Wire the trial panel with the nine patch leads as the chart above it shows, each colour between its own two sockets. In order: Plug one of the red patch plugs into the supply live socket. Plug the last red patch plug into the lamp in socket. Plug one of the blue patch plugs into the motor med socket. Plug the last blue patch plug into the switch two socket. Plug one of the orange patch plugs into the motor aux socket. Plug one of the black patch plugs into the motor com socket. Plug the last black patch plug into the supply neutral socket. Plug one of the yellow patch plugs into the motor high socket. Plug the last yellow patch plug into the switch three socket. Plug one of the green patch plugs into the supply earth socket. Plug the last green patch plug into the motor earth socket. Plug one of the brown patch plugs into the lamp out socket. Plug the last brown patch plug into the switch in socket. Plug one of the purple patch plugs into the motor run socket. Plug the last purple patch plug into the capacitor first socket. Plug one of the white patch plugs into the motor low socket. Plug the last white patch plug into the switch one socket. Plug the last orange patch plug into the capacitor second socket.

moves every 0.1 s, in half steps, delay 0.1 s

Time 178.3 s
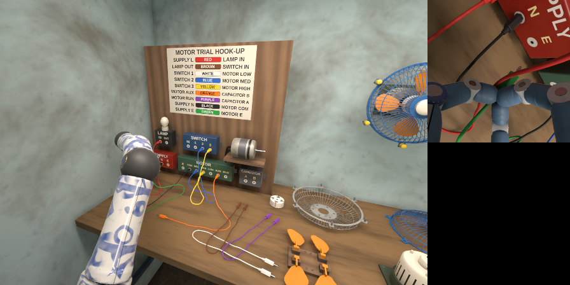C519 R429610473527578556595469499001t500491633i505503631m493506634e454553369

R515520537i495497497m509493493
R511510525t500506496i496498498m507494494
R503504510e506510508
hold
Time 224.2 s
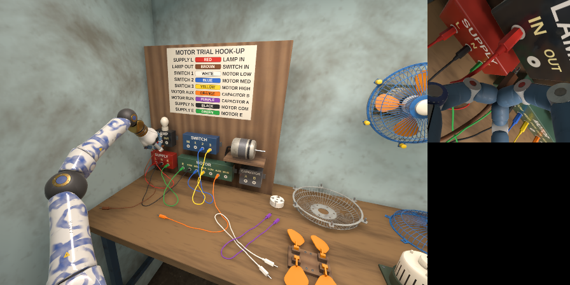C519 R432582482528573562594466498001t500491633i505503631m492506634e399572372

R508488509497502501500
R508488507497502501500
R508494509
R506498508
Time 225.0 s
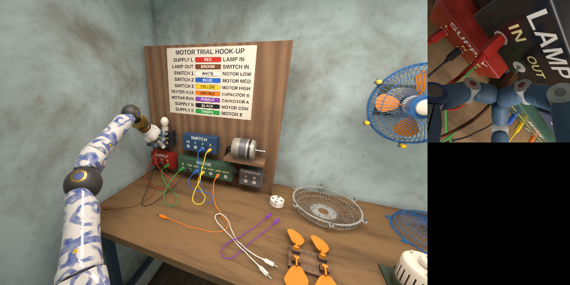C519 R434580485528575560594466497001t500491633i505503631m492506634e407572377

R503500510
R503500510t500507495i495497496m508494493
Ri494497496m509494492
R503500503t500508495i494496496m509493492
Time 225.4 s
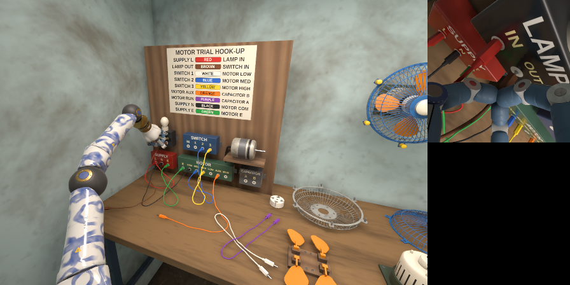C519 R434580487528575560594466497001t500491633i505503631m492506634e410572378

hold
hold
R504502501t500513490i488493489m516489485
R506502502503500499500t500520483i480488479m524485474
R505500504505500498500t500523480i477486474m527483468
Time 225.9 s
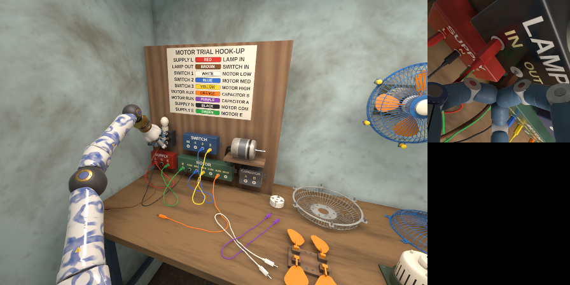C519 R435580487528575560594467497001t500491633i505503630m492506634e410572378

R506500508t500523480
R507500511503500499500
R508500513503500499500
R508502513
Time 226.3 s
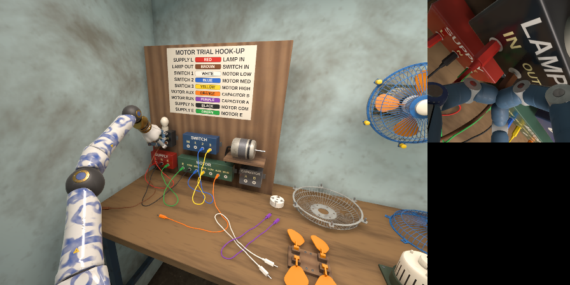C519 R435580487529573562594466497000t500491633i503503630m491506634e408573378

R509502516503502499500
R510502514
R510502514
R509502516
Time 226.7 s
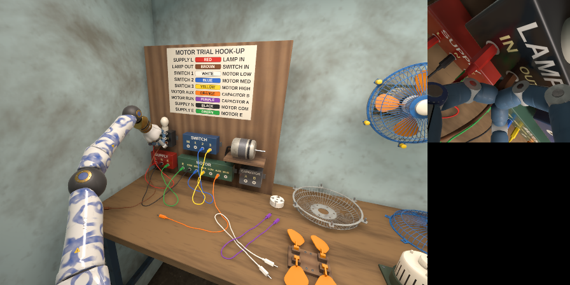C519 R435580488529573562594465496000t500491633i503503629m491506634e409573379

hold
hold
R508502507i479487476
R506502502t500517485i485490484m522486477
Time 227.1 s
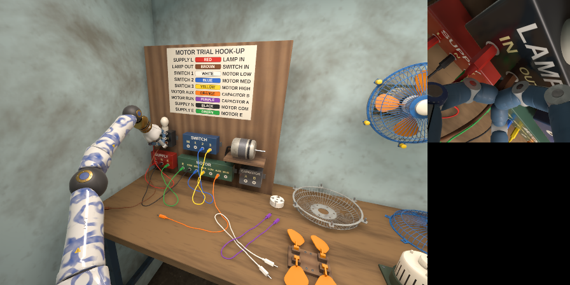C519 R435579488529573562594465497000t500491633i503503629m491506634e410573379

R504502499t500504494i499498496m508494491
R504502499t500495499i509504503m497501498
R504500499t500494499i511506503m495502499
R499496496500500500500t500494501i509505504
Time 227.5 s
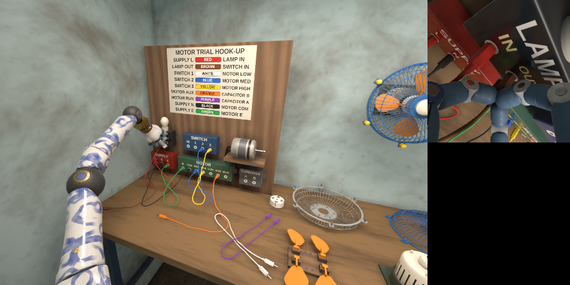C519 R436580488530572563594465496003t500489632i506503629m491506631e408573378

R493486483500496500500t500495501i507504503
R486478466500490500500t500496501i502501501
R478478452497482501500t500499500
R474486445497472501500t500498500i502502500m497502500
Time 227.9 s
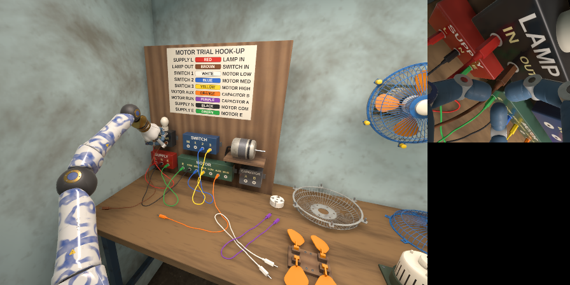C519 R433577483526572564594465501016t500482633i514508633m487508633e405571374

R475500438496462501500i503502500
R471512435496454501500
R469522435494446500500e488452430
R468528434494440500500
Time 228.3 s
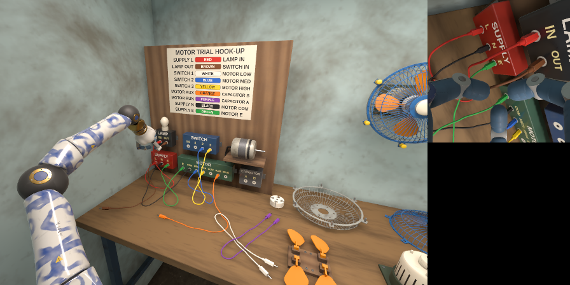C519 R427578470505574567589466530021t500481633i516509633m484509633e396561359

R469532437492440499500
R469536437492438499500
R469538441492438499500
R471538442492438497500
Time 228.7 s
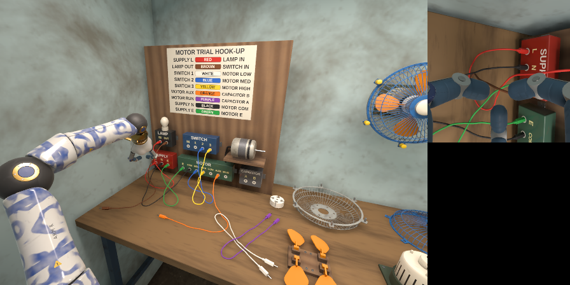C519 R420584458480576562570467563022t500481633i517510633m484510633e399551347

R471540443492438497500e533478490
R469542443494438498500e528484499
R468544447495438496500
R468546447495438496500
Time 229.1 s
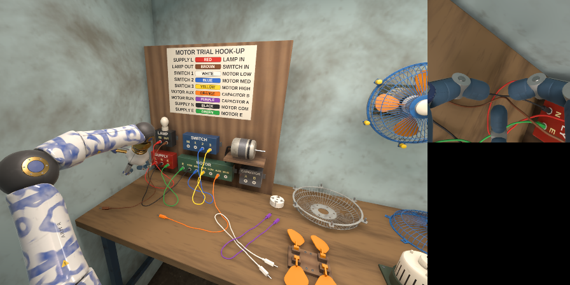C519 R411594444455579542529469590022t500481633i517510633m484510633e406545343

R468550447495438496500
R465550448495440496500
R466552450496444494500
R466554457498450495500
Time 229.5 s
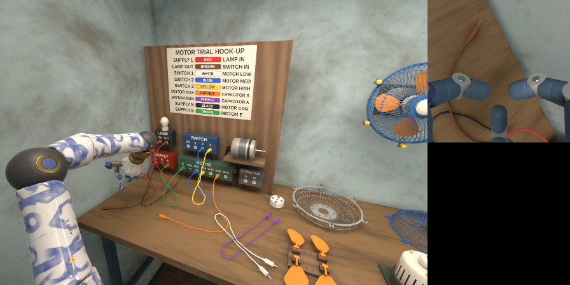C519 R404605431444581517485471594022t500481633i517510633m484510633e410544345

R470552464497460497500
R471548473499468497500
R479542482499480497500
R482536490499488497500
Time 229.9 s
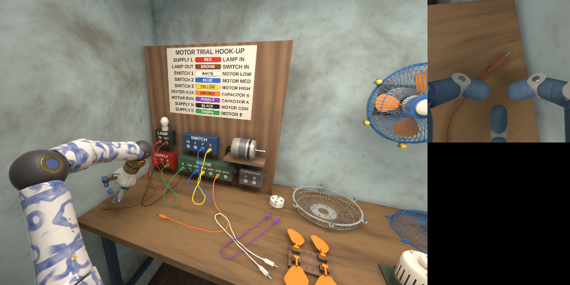C519 R397616424444583500459472587022t500481633i517510633m484510633e407547348

R491520497
R498506499
hold
hold
R493512502499500502500
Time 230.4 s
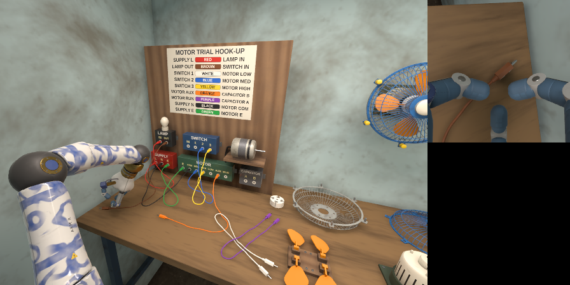C519 R395620423445583498456473585022t500481633i517510633m484510633e406548349

R487522502
R487526502501500503500
R489522501501498503500
R493514502
